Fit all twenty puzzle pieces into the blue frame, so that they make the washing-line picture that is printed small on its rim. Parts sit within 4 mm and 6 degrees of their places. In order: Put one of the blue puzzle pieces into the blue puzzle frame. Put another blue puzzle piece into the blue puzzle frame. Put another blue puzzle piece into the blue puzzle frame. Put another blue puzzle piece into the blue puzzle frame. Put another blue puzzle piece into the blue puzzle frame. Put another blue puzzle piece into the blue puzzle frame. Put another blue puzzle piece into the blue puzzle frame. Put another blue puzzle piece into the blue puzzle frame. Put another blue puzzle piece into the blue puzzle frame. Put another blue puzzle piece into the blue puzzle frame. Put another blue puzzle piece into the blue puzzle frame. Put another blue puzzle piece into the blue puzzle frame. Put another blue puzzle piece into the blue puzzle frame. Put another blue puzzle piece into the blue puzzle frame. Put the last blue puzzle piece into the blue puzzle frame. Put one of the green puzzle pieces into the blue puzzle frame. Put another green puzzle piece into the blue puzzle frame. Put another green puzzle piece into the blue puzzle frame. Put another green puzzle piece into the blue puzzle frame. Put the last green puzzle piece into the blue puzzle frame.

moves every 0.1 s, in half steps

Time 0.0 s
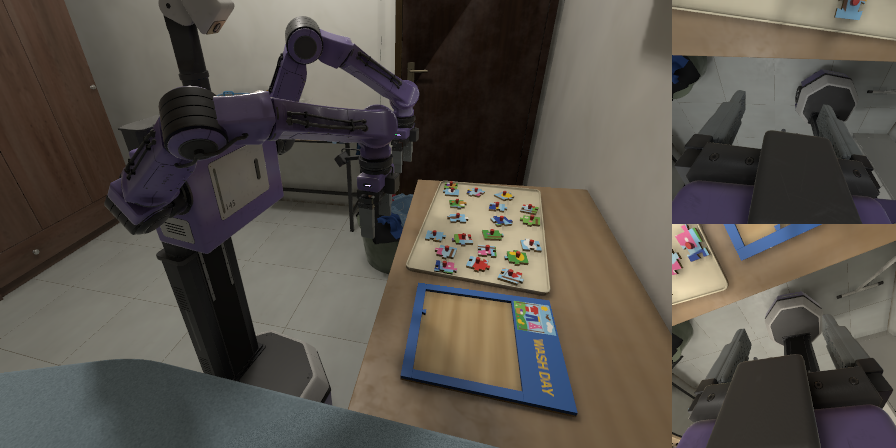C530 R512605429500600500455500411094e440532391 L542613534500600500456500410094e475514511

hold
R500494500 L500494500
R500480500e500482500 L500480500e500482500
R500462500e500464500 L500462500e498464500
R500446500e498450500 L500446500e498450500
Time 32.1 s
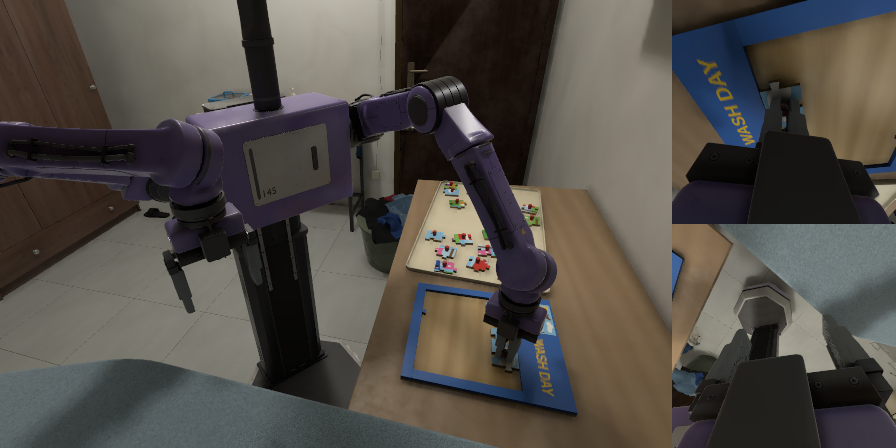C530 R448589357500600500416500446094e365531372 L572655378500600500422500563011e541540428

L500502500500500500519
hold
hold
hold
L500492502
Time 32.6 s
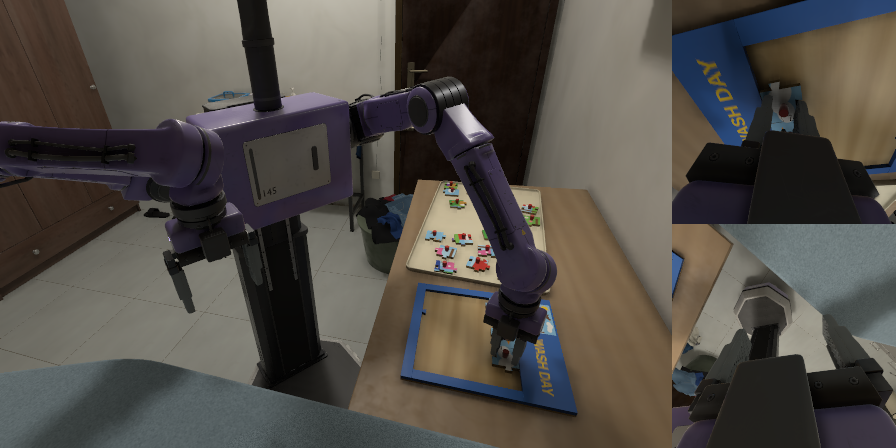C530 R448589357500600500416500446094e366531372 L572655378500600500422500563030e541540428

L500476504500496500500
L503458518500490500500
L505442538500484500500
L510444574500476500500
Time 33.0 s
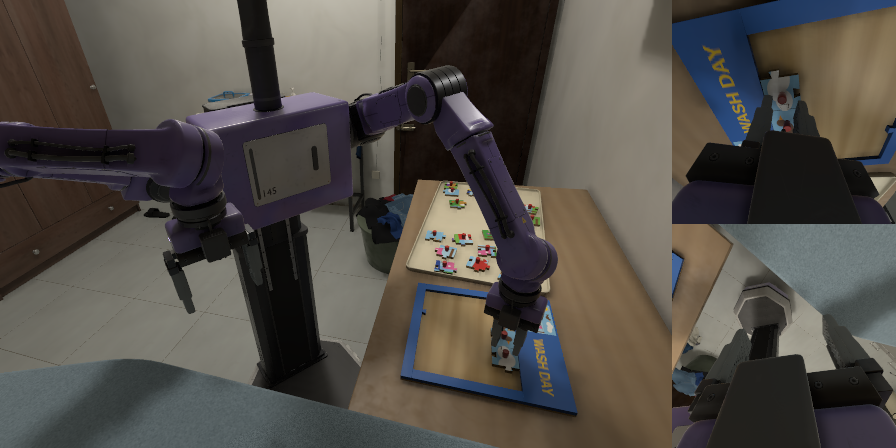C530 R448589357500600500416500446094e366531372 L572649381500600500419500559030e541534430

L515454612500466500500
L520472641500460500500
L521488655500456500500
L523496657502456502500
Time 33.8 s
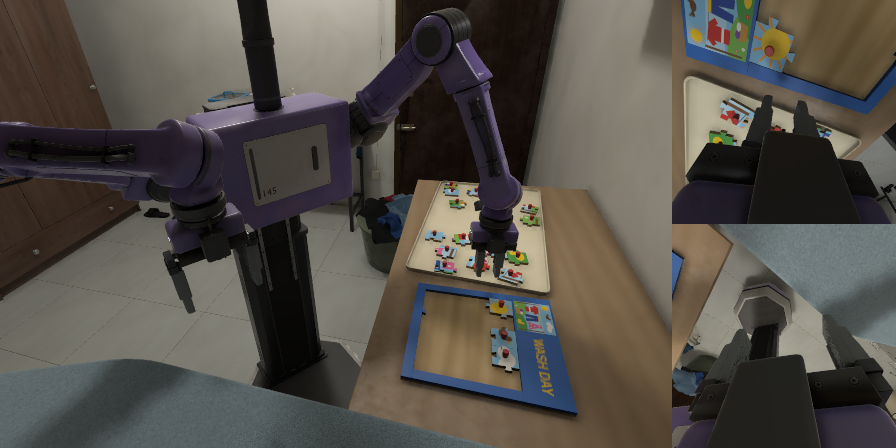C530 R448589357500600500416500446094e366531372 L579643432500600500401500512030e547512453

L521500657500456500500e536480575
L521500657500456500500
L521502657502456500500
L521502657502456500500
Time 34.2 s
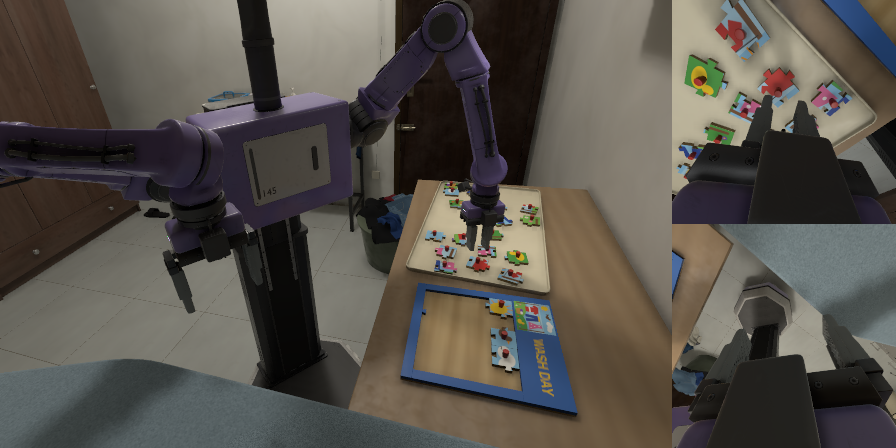C530 R448589357500600500416500446094e365531372 L582643460500600499401500484030e554509468

L521500657502456500500
L521500657502456500500
L521500657502456500500
L523500659502456500500
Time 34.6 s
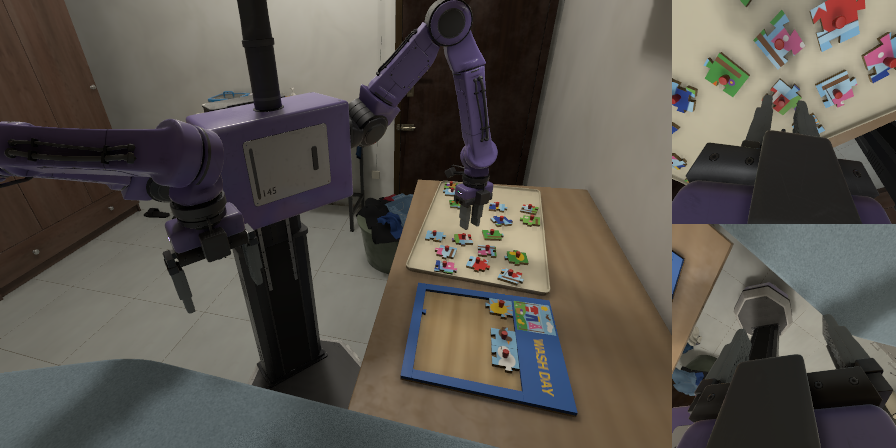C530 R448589357500600500416500446094e365531372 L585643488500600499409499458030e558508487

L523500659502456500500
L523500659502456500500e508516576
L523500659502456500500e512522556
L523500659504456500500e521528535
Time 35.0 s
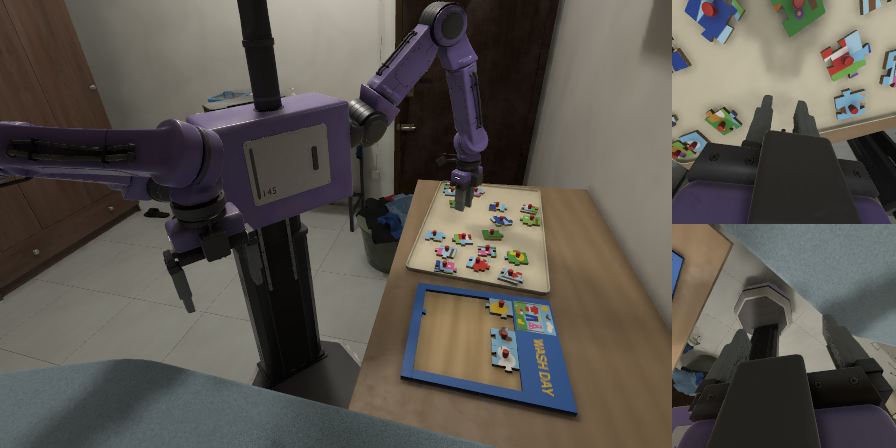C530 R448589357500600500416500446094e365531372 L589643517500600499424499435030e560511502

L523500659504458500500e531538521
L523500659502458500500e542550511
L523500657502456498500e548562509
L522504649502458498500e550574509
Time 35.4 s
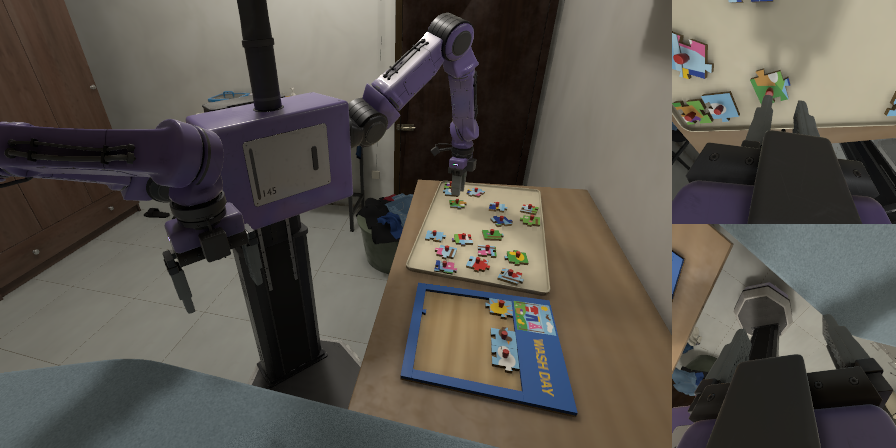C530 R448589357500600500416500446094e365531372 L592643545499600499445499416030e566519505

L520508635502460498500e543576521
L517516611502464498500
L512524582502470500500
L506530552500478500500
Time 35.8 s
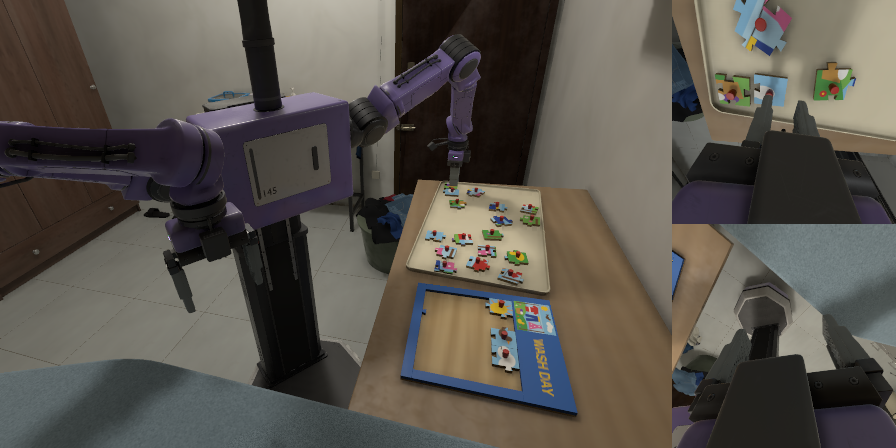C530 R448588357500600500416500446094e365531372 L595646567500600500466500406030e573532511

L503526528500486500500
L502518510
hold
hold
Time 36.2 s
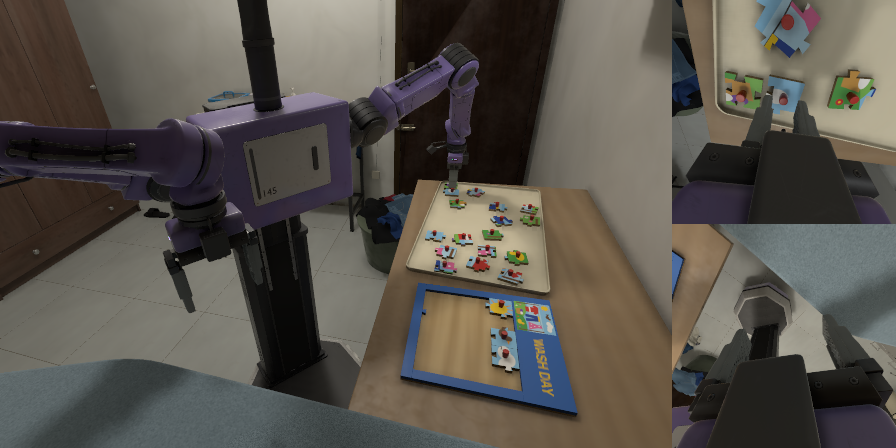C530 R448589357500600500416500446094e365531372 L595650570500600499472499404030e573536514

hold
L500500500
hold
L502508500
L502518500
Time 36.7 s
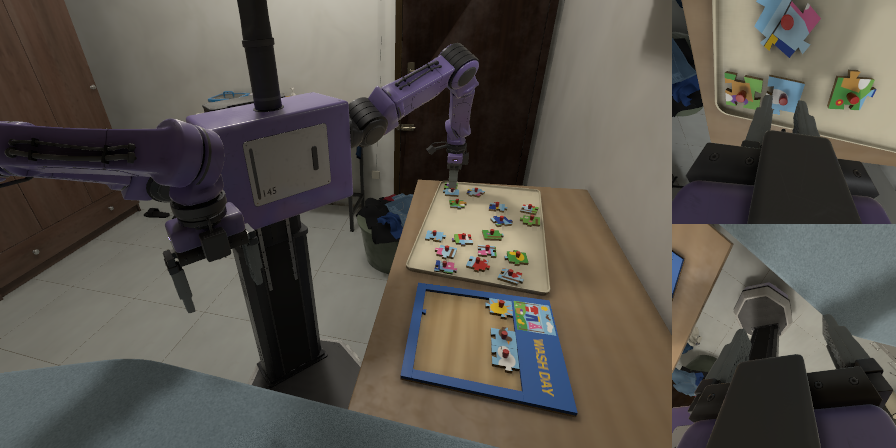C530 R448589357500600500416500446094e366531372 L596650570500600500472500404030e573537514

L502528500
L502530500
L502524500
hold
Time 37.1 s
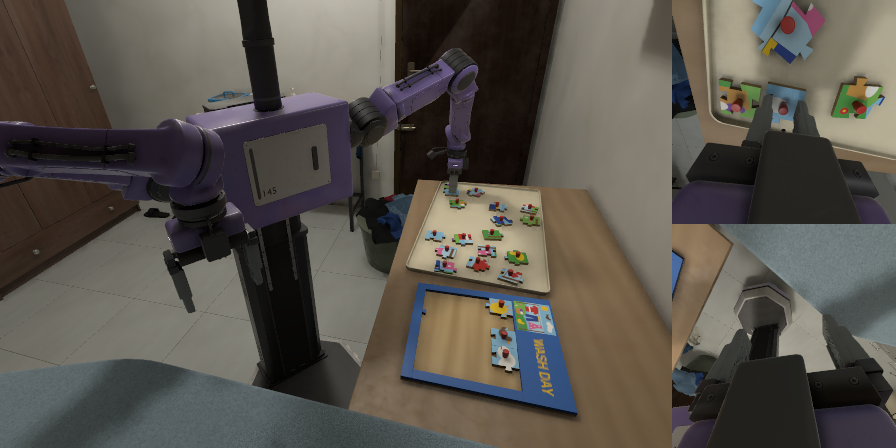C530 R448588357500600500416500446094e365531372 L596655570500600500472499404030e574540516

hold
hold
L498498500500500500470
hold
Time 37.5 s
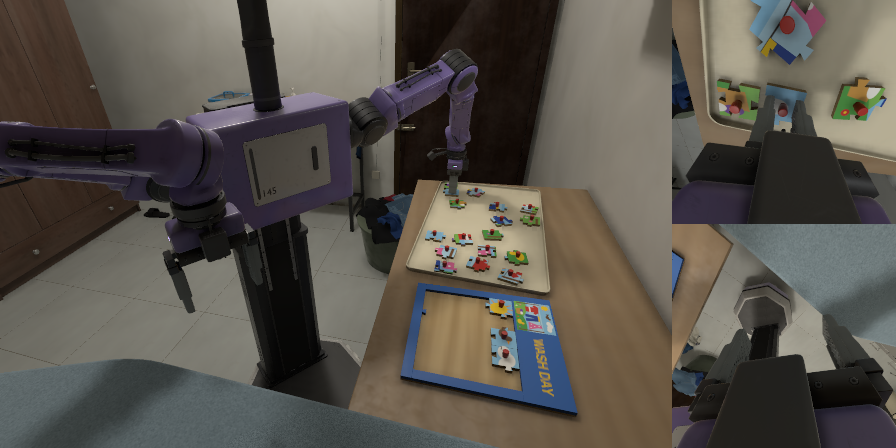C530 R448589357500600500416500446094e365531372 L596655570500600500472500404011e574540516

L500500500
hold
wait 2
L500486498
L498468492
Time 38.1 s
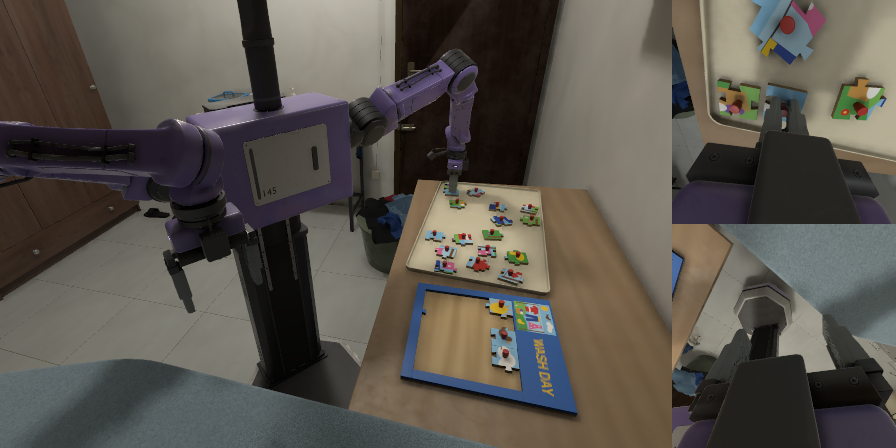C530 R448589357500600500416500446094e366531372 L596655570500600500472500404011e574540516

L495448472
L492440446
L487448406
L482462373500500500500
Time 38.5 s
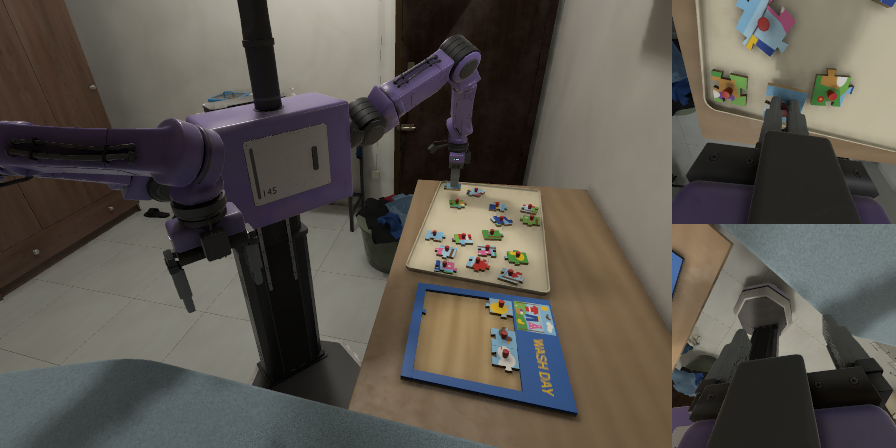C530 R448588357500600500416500446094e366531372 L595645562500600500472500404011e572529508

L476482351e479438409
L477492345
L475500343
L477500343
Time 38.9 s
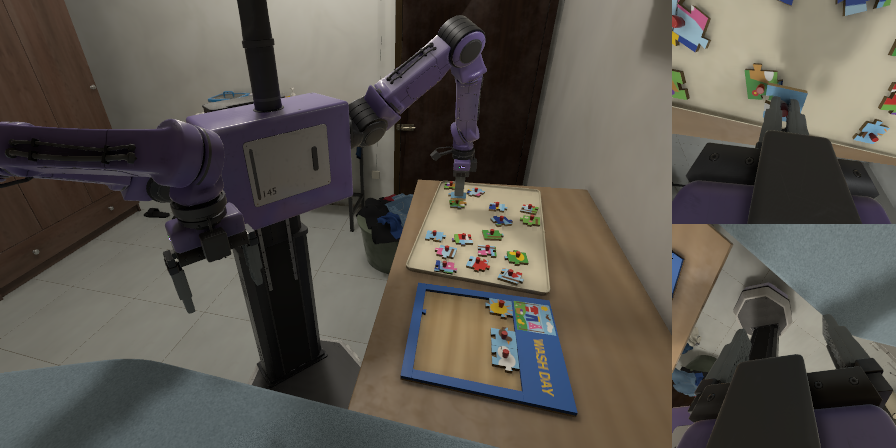C530 R448589357500600500416500446094e366531372 L591643534501600501472501404011e568519492

L475500345
L477500345
L477500343e463480411
L477500343
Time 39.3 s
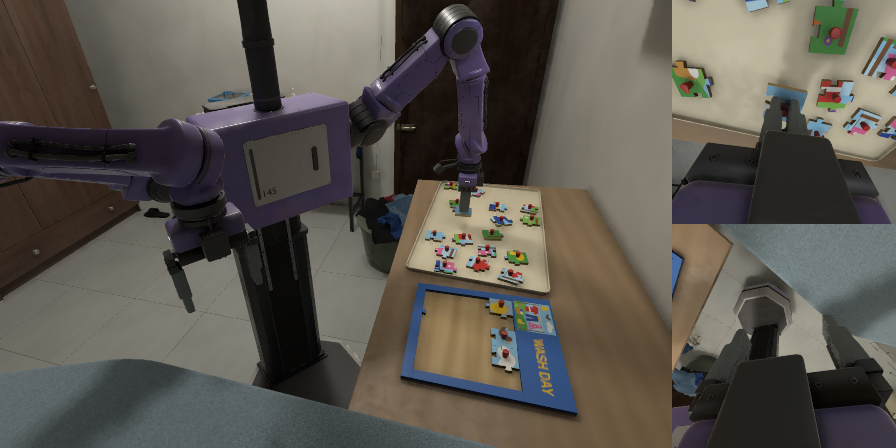C530 R448588357500600500416500446094e366531372 L588643506501600501472501404011e562513477

L475500343
L477500345498498500500
L477500345
L477500343e431510400
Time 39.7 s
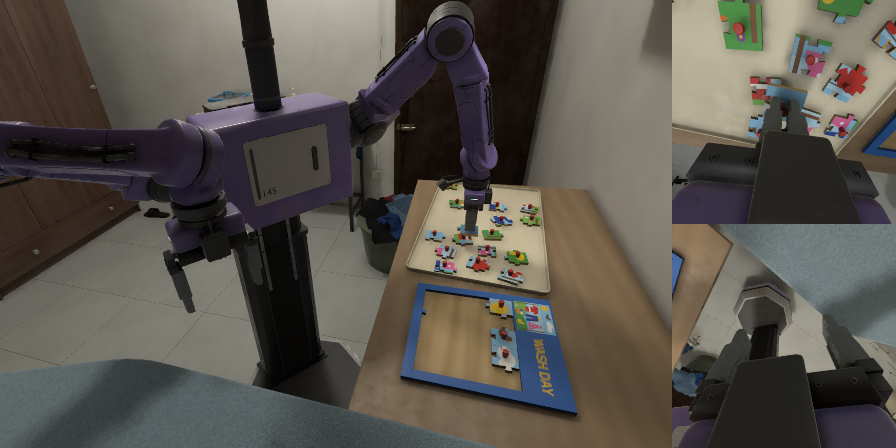C530 R448589357500600500416500446094e366531372 L584643478501600501472501404011e552512459

L477500343
L477500341498500502500
L477500341
L477500341
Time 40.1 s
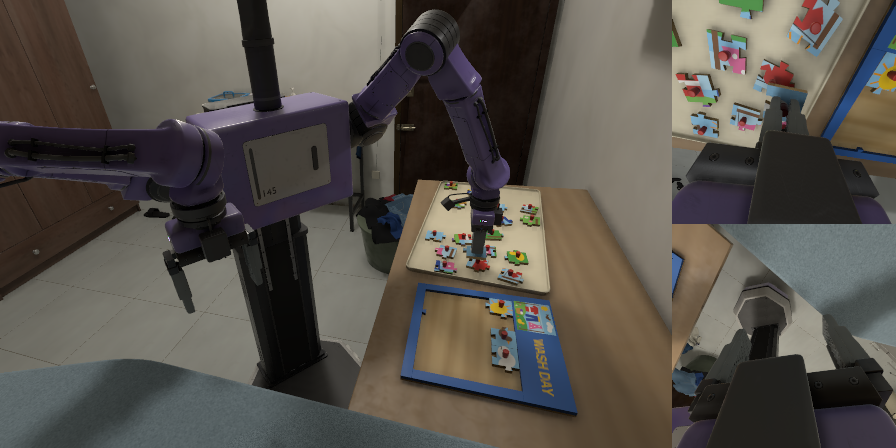C530 R448589357500600500416500446094e366531372 L580643450500600501473501404011e538515442

L477500343e439522454
L477500343e463518471
L477500343e484516484
L479498341e498518484
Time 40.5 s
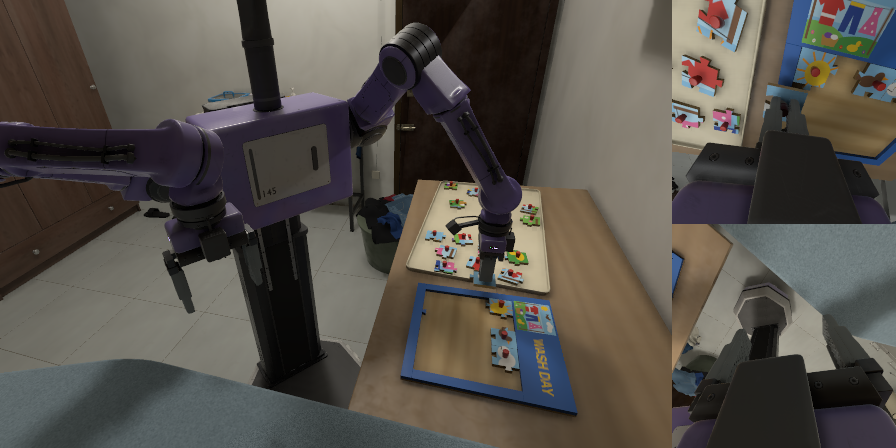C530 R448589357500600500416500446094e366531372 L576643422500600501473501404011e529520434

L479498341e506524484
L479498343e511534478
L477500343e517546476
L478502347e517558472
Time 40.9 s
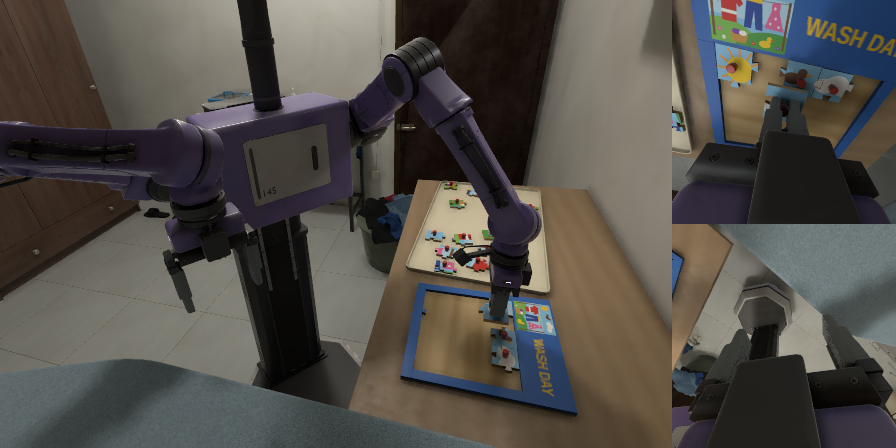C530 R448589357500600500416500446094e365531372 L572643393500600501473501404011e530526430

L480510361e519568471
L484520379e519574471
L487532412
L492540440
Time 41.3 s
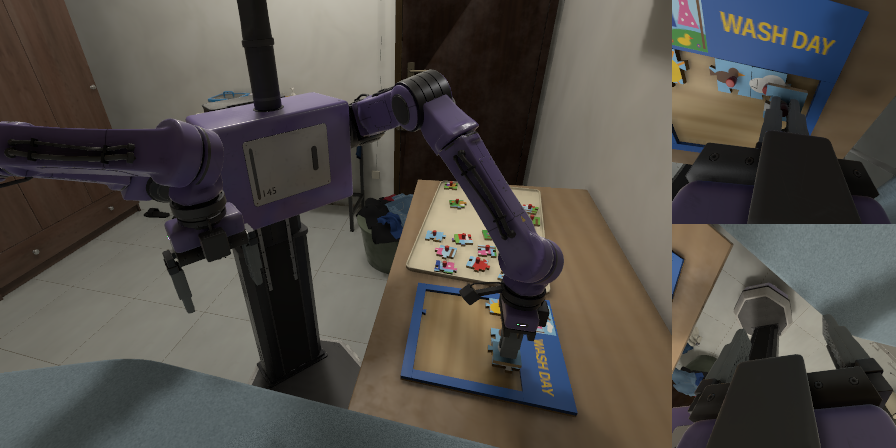C530 R448588357500600500416500446094e365531372 L569646370500600501473501404011e534539425

L497538468
L498528486
L500514496
hold
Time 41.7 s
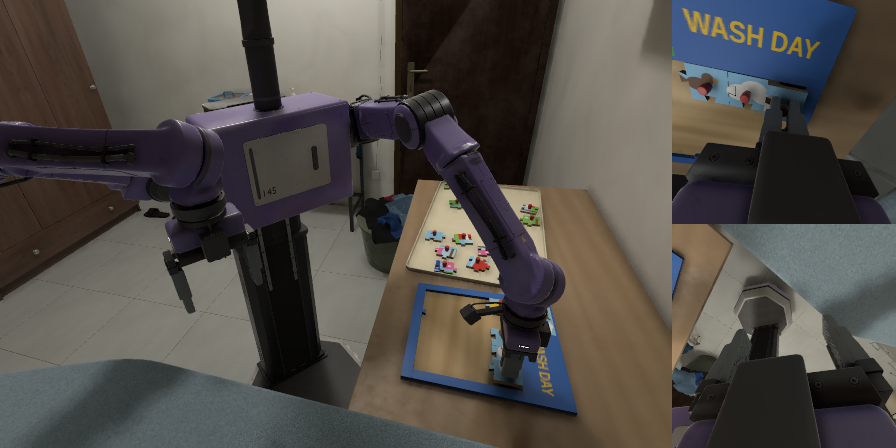C530 R448589357500600500416500446094e365531372 L568652366500600500473500404011e534546423

hold
hold
L502502500500498500500
L502504500
L502508500
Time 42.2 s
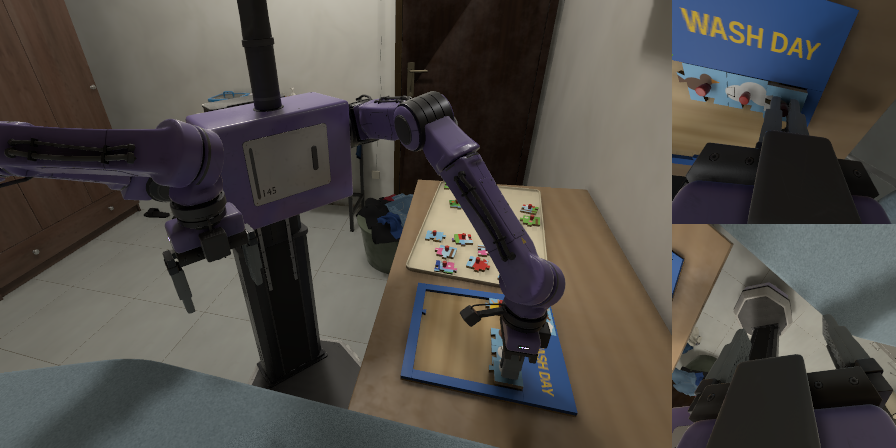C530 R448589357500600500416500446094e365531372 L569652366500600500473500404011e534546423

L500510500
L500514500
L500516502
L500512502
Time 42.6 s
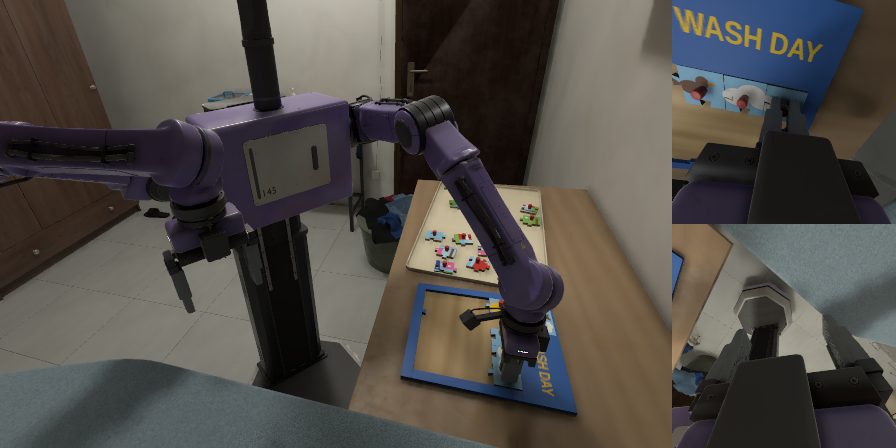C530 R448589357500600500416500446094e365531372 L569655366500600500474500404011e535548423

hold
hold
L500500500500500500519
hold
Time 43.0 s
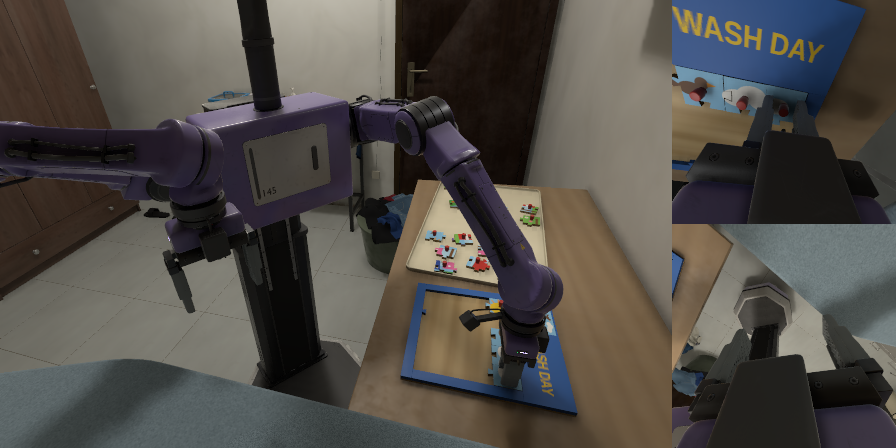C530 R448589357500600500416500446094e365531372 L569655366500600500474500404030e535548423

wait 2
L500498500
L502488502500498500500
L504472506500494500500
L509454522500486500500
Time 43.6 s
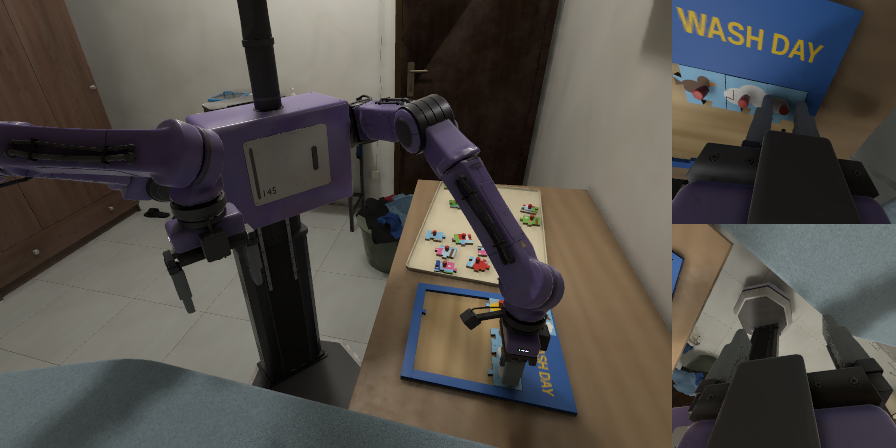C530 R448589357500600500416500446094e365531372 L569653366500600500475500403030e535547423

L517444543500478500500
L532448575500470500500
L543460603500462500500
L552478622502458500500
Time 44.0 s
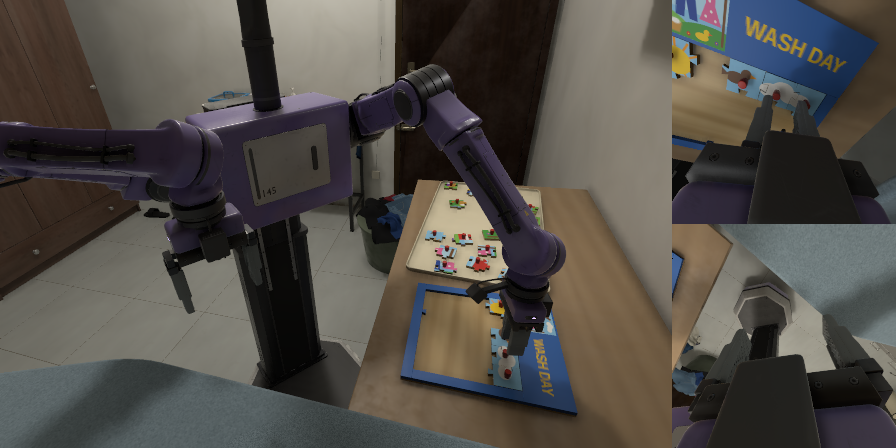C530 R448589357500600500416500446094e366531372 L574644378500600499492499400030e535533428

L556490628502456500500
L556498630502456502500
L554500630500456500500
L554500630500456500500
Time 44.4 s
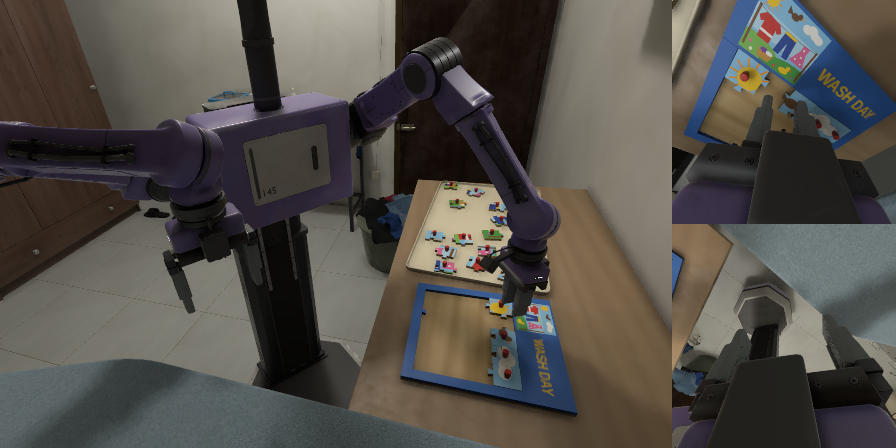C530 R448589357500600500416500446094e365531372 L583643401500600499520499402030e540524436

L554500630502456500500
L554500630502456500500
L554502626502456500500
L549508615500458500500
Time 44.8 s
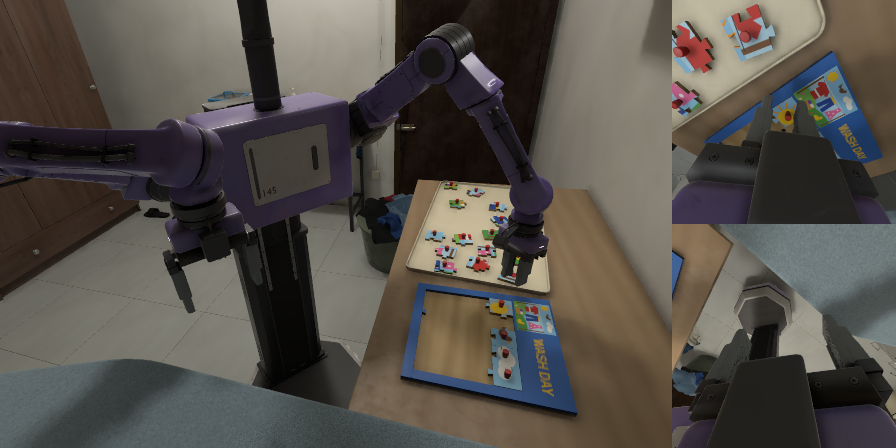C530 R448589357500600500416500446094e365531372 L593643425500600500546500411030e548520445

L543516601500460500500
L532524579502466500500
L524528555502474500500
L513526530502484500500
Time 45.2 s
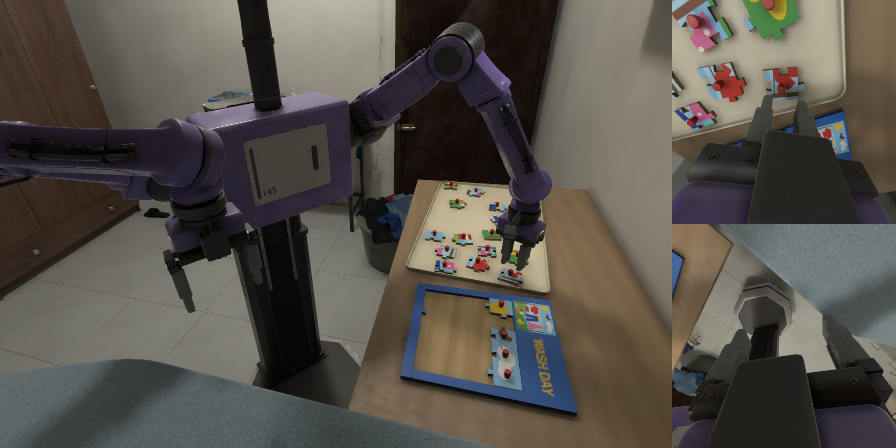C530 R448588357500600500416500446094e365531372 L599647441500600500565500424030e555521450

L508522514
L502512504500496498500
hold
hold
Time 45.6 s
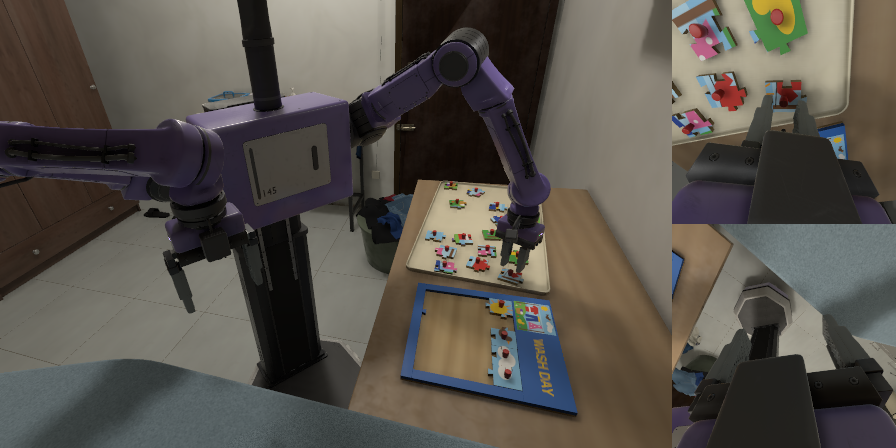C530 R448589357500600500416500446094e365531372 L600650443500600500568500427030e557523451

hold
hold
L500512498
L500524498
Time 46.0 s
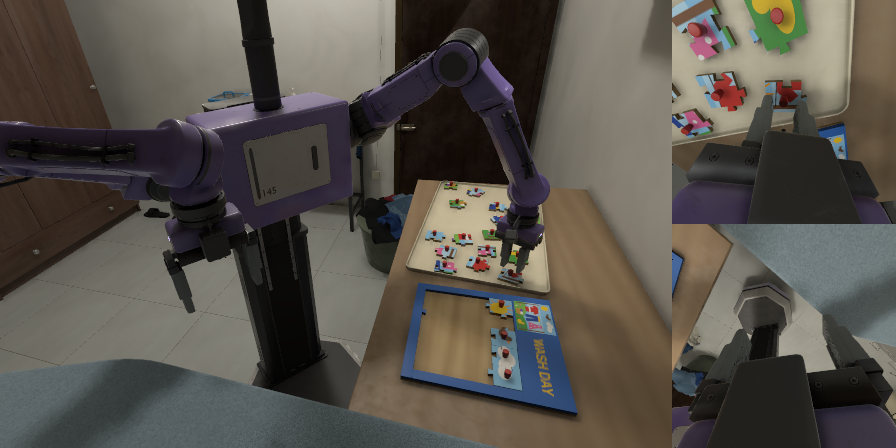C530 R448589357500600500416500446094e365531372 L600651442500600500568500427030e557523450

L500532498
L500528500
L500518500
hold
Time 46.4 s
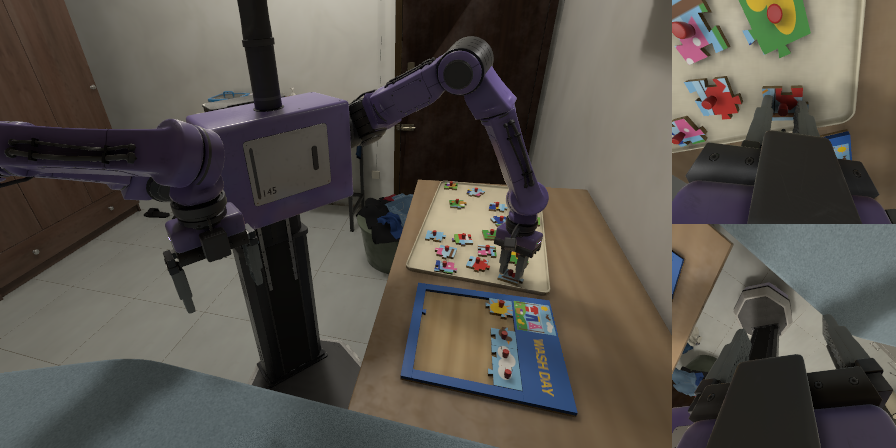C530 R448589357500600500416500446094e365531372 L600655442500600500568500426030e559527450

hold
L500500500500500500470
L500500500
hold
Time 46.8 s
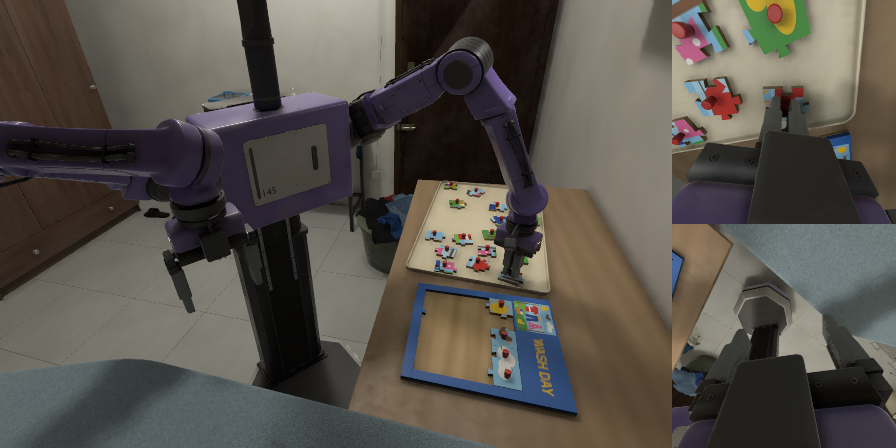C530 R448589357500600500416500446094e365531372 L600655442500600500568500426011e559527450

hold
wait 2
L500494500500506500500
L498486500500512500500
L496476498500528500500
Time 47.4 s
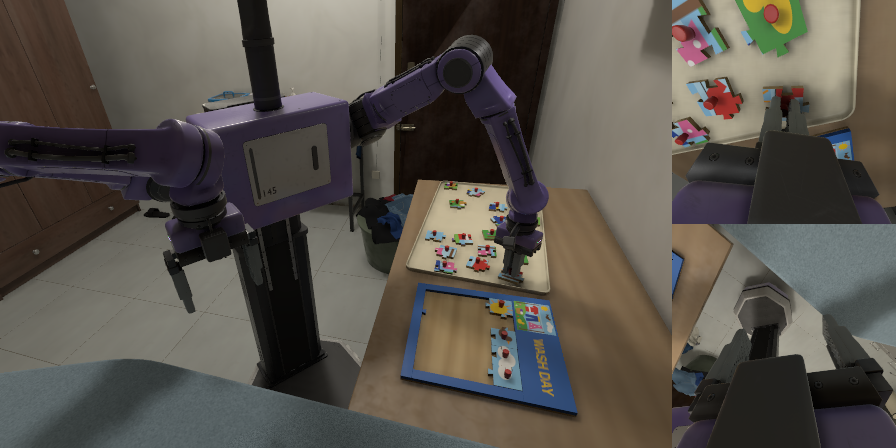C530 R448589357500600500416500446094e365531372 L600654442500600500564500423011e559526450

L494470496500544500500
L486462488500566500500
L477460481500582502500
L469462473500594502500
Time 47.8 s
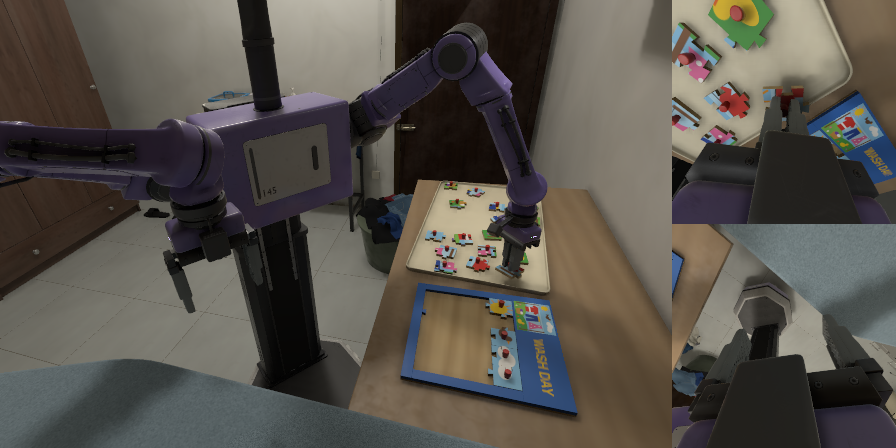C530 R448589357500600500416500446094e366531372 L597647440500600500526500404011e557521453

L463470471500596500500
L459478467500596500500
L457486465500596500500
L457490463502596500500
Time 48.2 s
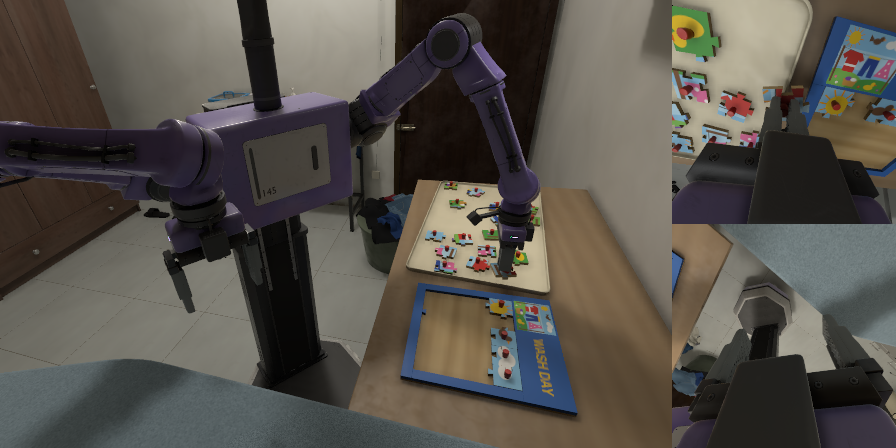C530 R448589357500600500416500446094e366531372 L590643434500600500466500406011e554516456

L455496463500596500500
L455498461500596500500
L455502461500594502500
L455504463500594500500
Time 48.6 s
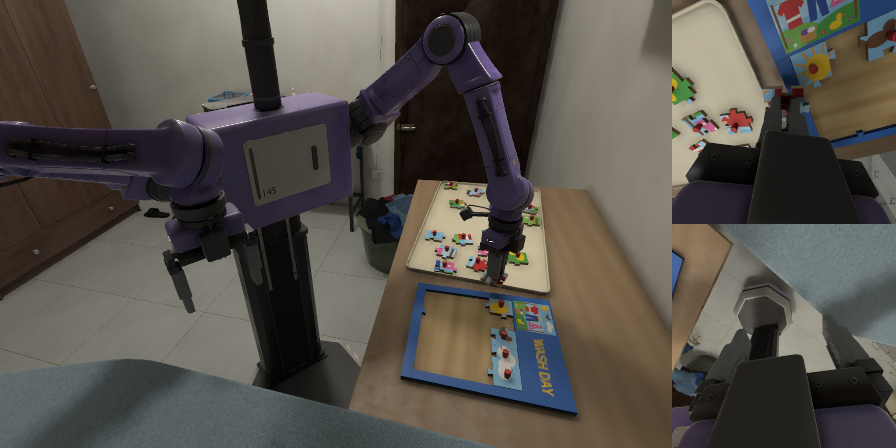C530 R448589357500600500416500446094e366531372 L582643426500600500418500443011e553515456

L457508463500596500500
L457514465500596500500
L459518465500594500500
L465524471500592500500
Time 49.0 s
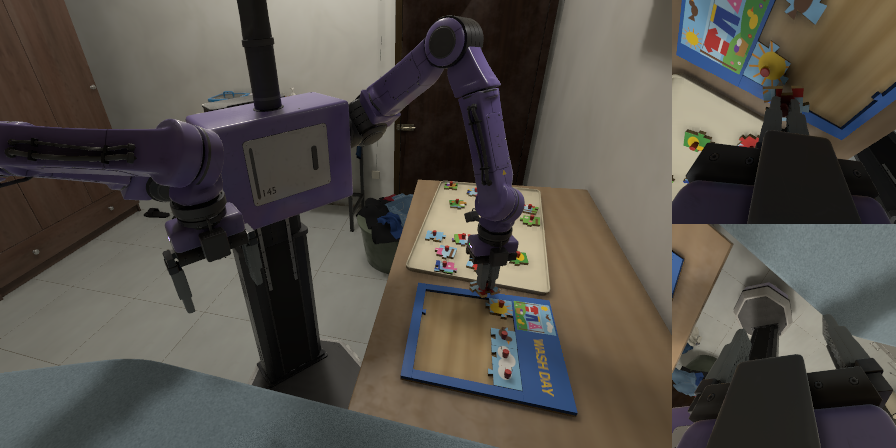C530 R448589357500600500416500446094e365531372 L574646420500600500400500500011e554517455

L475528477498586500500
L484528486498574500500
L490526492500558500500
L496518498500536500500
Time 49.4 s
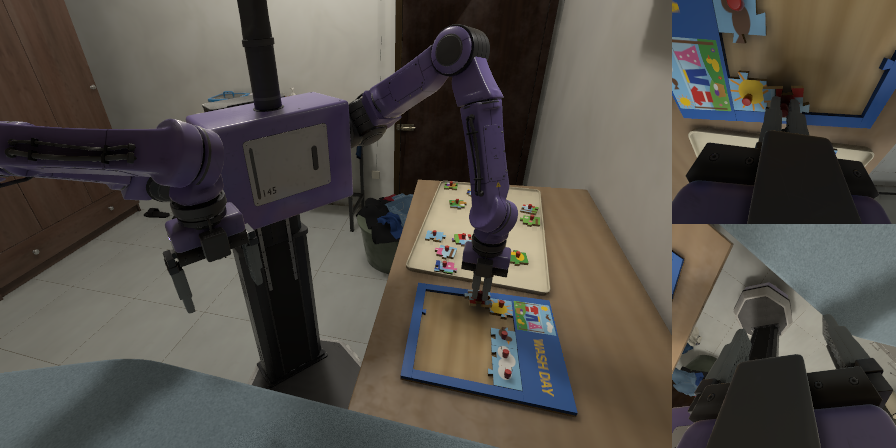C530 R448589357500600500416500446094e365531372 L571651417500600500410500544011e557521454

L498512500500520500500
hold
hold
L500500500500500500500
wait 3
L500504502
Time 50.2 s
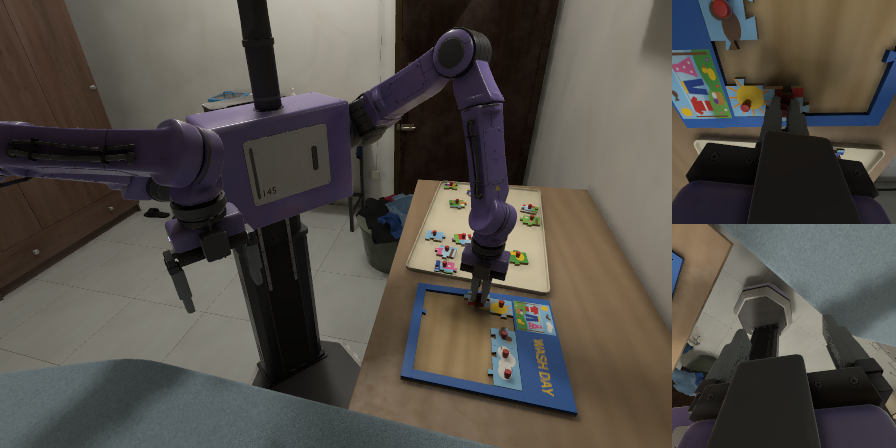C530 R448589357500600500416500446094e365531372 L571652417500600500413500549011e558522453

L500508502
L500510502
L500514500
L500516500
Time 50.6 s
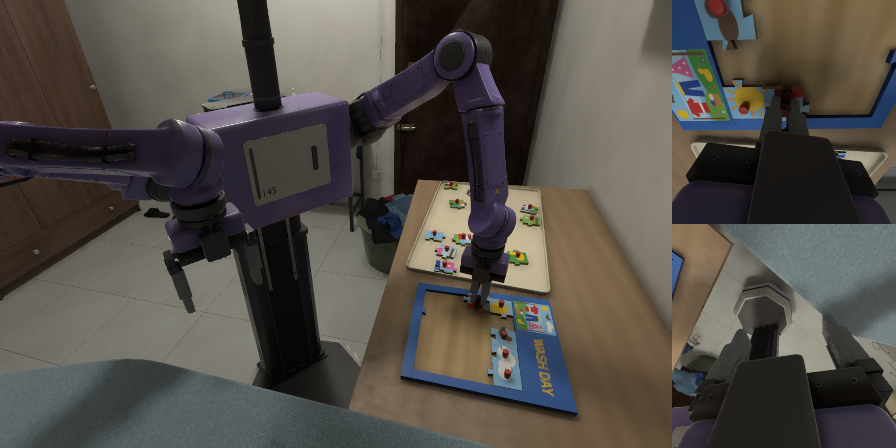C530 R448589357500600500416500446094e365531372 L571654417500600500413500549011e559523452

hold
hold
hold
L500500500500500500519
hold
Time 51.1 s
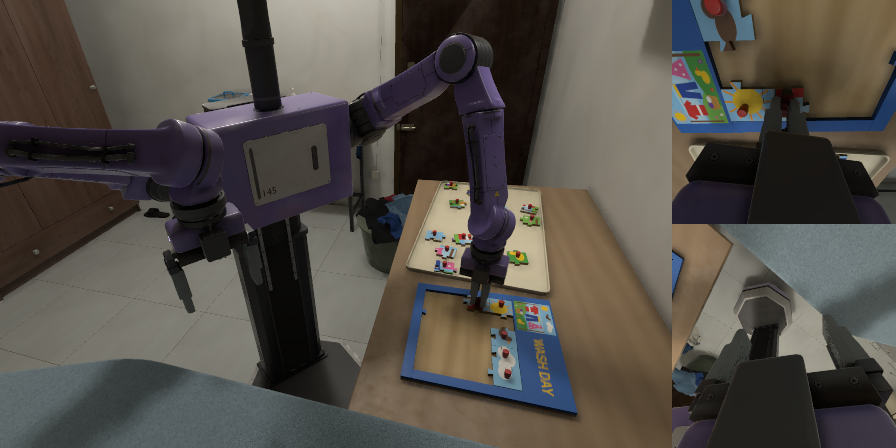C530 R448589357500600500416500446094e365531372 L571655417500600500413500549016e559524452

hold
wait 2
L500494502500496500500
L500488502500490500500
L500478504500474500500
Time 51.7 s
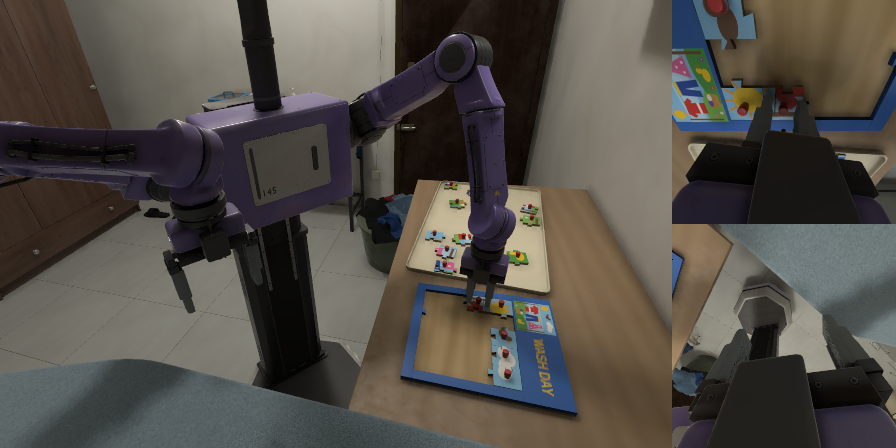C530 R448589357500600500416500446094e365531372 L571654417500600500412500547030e559524452

L502472506500458500500
L506464516500438500500
L509462526500424500500
L511464536500414500500
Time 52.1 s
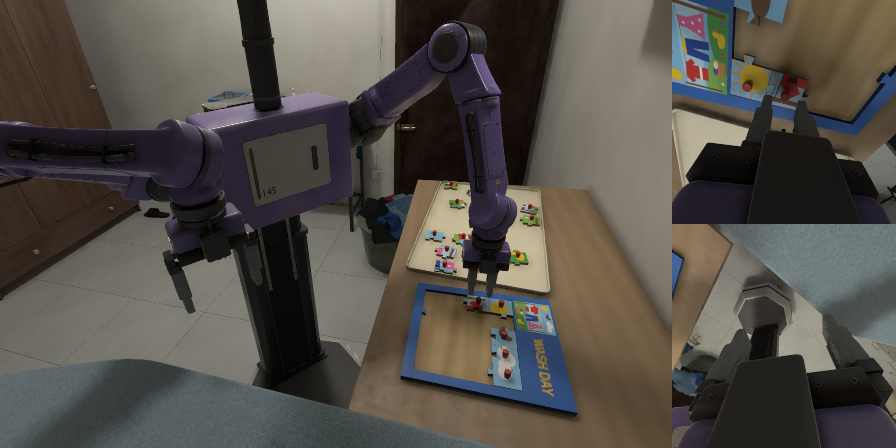C530 R448589357500600500416500446094e366531372 L572648420500600500401500514030e555518454

L513470542500412500500
L515478546500412500500
L517484549500412502500
L517490551502410502500
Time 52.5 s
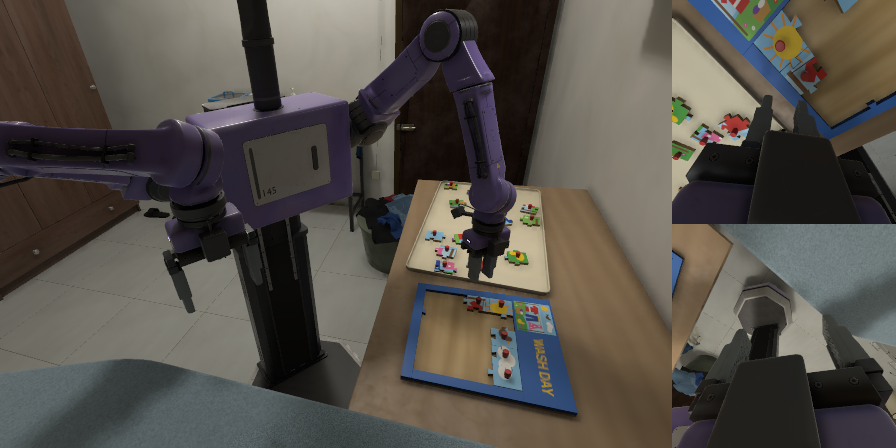C530 R448589357500600500416500446094e366531372 L574644428500600499409500459030e551513456

L519494551500410500500
L516498553502412500500
L518498553500412500500
L516500553500412500500
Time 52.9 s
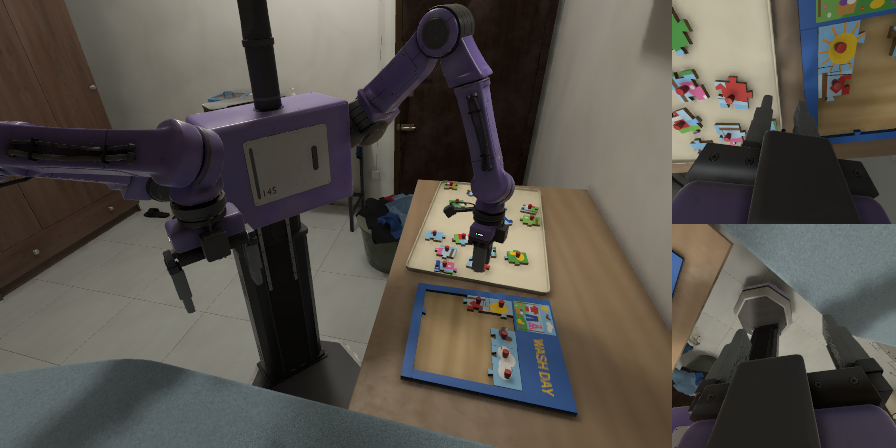C530 R448589357500600500416500446094e365531372 L578643438500600500446500416030e550511458

L518502553500412500500
L516504553500412500500
L518506553500412500500
L517510551500412500500
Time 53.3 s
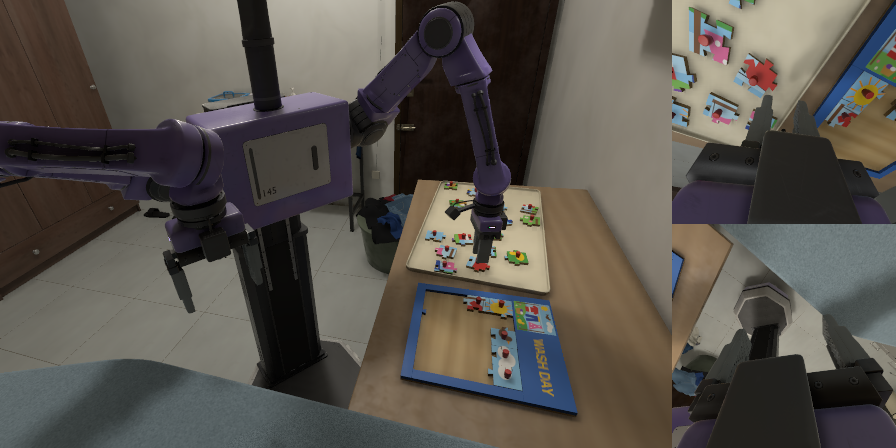C530 R448589357500600500416500446094e365531372 L581643447500600500500500400030e551511460

L517512551500412500500
L515516544500414500500
L511520536502420500500
L507522524500432500500
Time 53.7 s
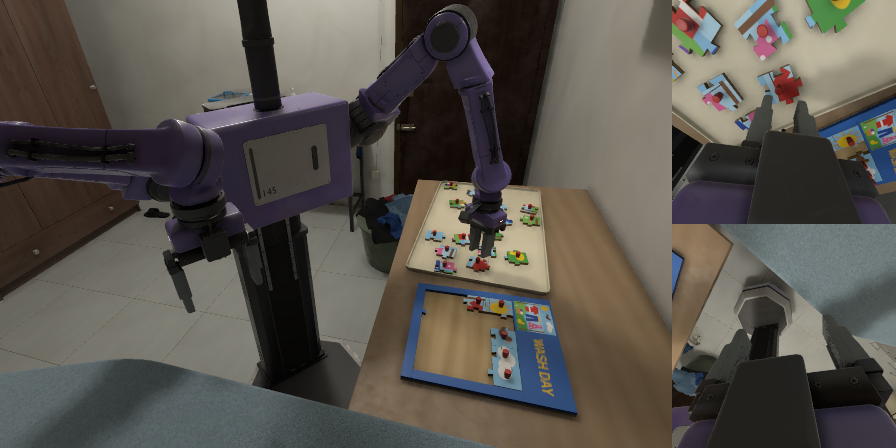C530 R448589357500600500416500446094e365531372 L583646456500600500552500415030e554513460

L506520516500448500500
L504514508500466500500
L502510504500482500500
L500506500500492500500
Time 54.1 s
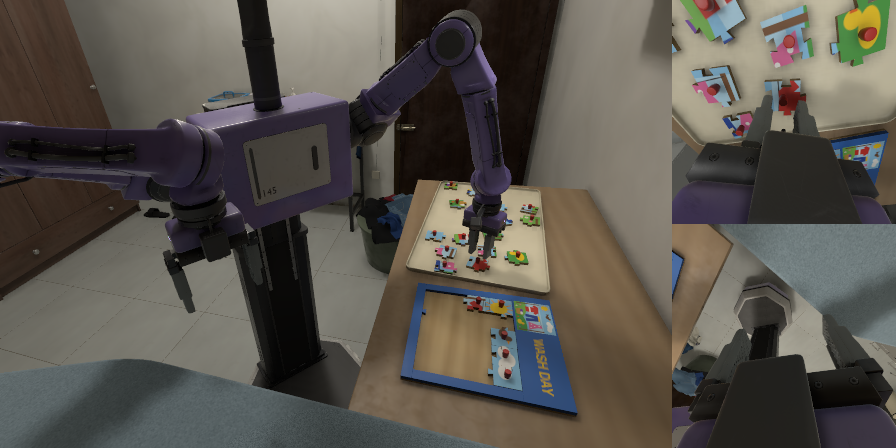C530 R448589357500600500416500446094e365531372 L584649458500600500572500431030e556515459

hold
hold
hold
L500512500
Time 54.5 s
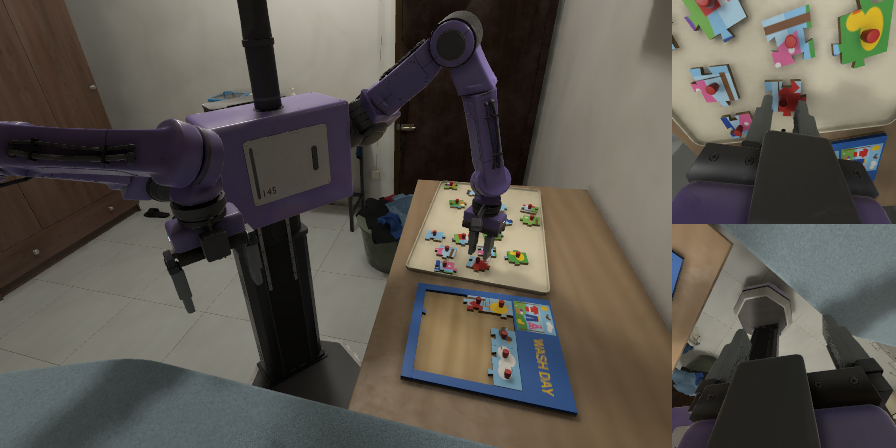C530 R448589357500600500416500446094e365531372 L584650458500600500573500432030e556515459

L500524500
L500530500
L500528500
hold
